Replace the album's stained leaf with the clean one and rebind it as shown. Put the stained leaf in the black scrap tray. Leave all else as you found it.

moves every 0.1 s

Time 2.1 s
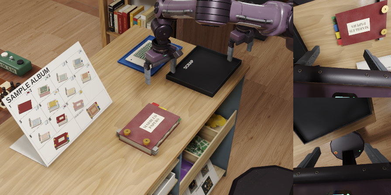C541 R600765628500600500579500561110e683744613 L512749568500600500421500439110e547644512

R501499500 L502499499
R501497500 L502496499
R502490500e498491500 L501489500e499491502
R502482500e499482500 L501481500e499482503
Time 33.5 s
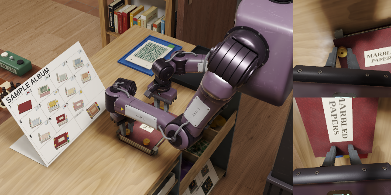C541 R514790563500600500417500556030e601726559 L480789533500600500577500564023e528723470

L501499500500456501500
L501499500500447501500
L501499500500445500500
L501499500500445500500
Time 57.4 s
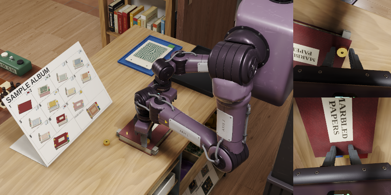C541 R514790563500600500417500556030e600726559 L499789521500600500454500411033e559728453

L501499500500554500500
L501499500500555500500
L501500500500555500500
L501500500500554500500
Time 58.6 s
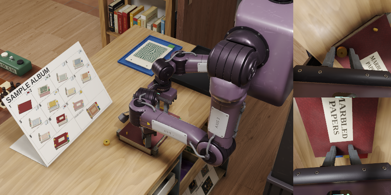C541 R514790563500600500417500556030e601726559 L499789521500600500484500599033e551728460

L501500500500555500500e498500501
L500499499500555500500e499500501
L501499500500555500500e499500501
L501500500500551500500e499500500
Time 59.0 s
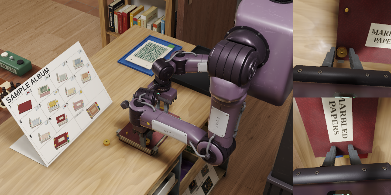C541 R514790563500600500417500556030e600726559 L499789521500600500563500578033e551728460

L500499500500531500500
L501499499500511500500
hold
hold
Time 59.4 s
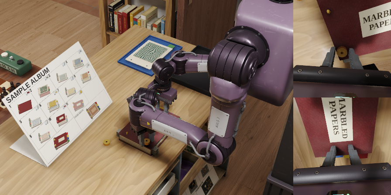C541 R514790563500600500417500556030e600726559 L499789521500600500582500557033e551728460

L500499500500499500467
hold
hold
hold
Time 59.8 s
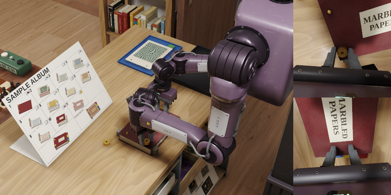C541 R514790563500600500417500556030e600726559 L499789521500600500582500558029e551728460

L501500500
hold
L501500500500496501500
L501500500500477501500
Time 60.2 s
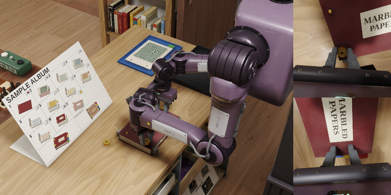C541 R514790563500600500417500556030e600726559 L499789521500600500577500563025e551728460

L501500500500457500500
L501500500500447500500
L501500500500445500500
L501500500500445500500
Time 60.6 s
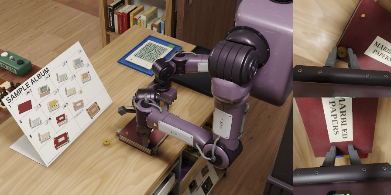C541 R514790563500600500417500556030e600726559 L499789521500600500519500598025e555728457

L501500500500445500500
L501500500500445500500
L501500500500446500500
L501500500500446500500
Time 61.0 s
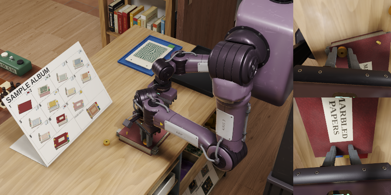C541 R514790563500600500417500556030e600726559 L499789521500600500432500573025e558728455

L501500501500446500500
L501500501500446500500
L501500501500446500500
L501500501500445500500
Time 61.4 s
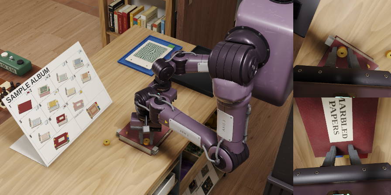C541 R514790563500600500417500556030e600726559 L499789521500600500400500499025e559728453

L501500501500445500500
L501500501500446500500
L501500501500446500500
L501500501500446500500
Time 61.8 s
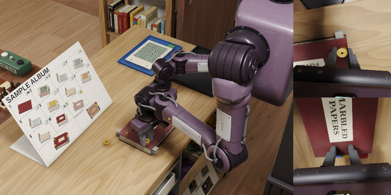C541 R514790563500600500417500556030e600726559 L499789521500600500434500425025e558728453

L501500501500446500500
L501500500500446500500
L500500500500446500500
L500500500500445500500e493501513
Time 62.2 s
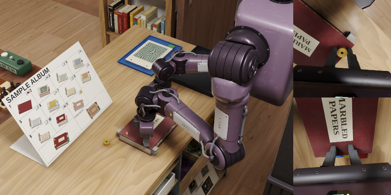C541 R514790563500600500417500556030e600726559 L499789521500600500511500401025e557728455

L500500500500445500500
L500500500500446500500
L501500500500446500500
L501500500500445500500e496501511
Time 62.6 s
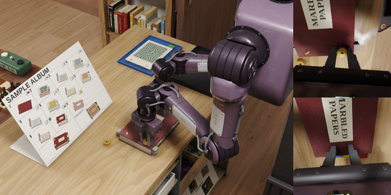C541 R514790563500600500417500556030e600726559 L499789521500600500581500442025e554728461

L501500500500445500500e498501506
L501500500500446500500e500500502
L501500500500446500500e501500502
L501500500500446500500e500500503
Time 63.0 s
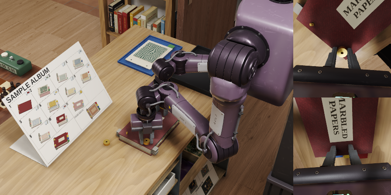C541 R514790563500600500417500556030e600726559 L499789521500600500598500521025e553728461

L501500500500445500500e500500502
L501500500500445500500e501500501
L501500500500449500510e500500502
L501500500500469500508
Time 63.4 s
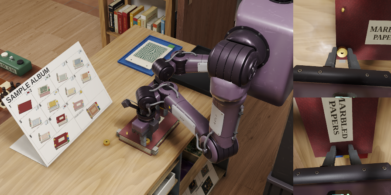C541 R514790563500600500417500556030e600726559 L499789521500600500556500583025e553728462

L501500500500489500500
hold
L500499500500504500500
L500499500500524500500
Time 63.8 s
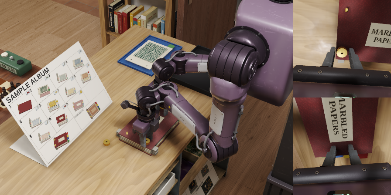C541 R514790563500600500417500556030e600726559 L499789521500600500554500584033e553728462

L501499500500544500500
L501499499500553500500
L501500499501555500500
L501499500501555500500
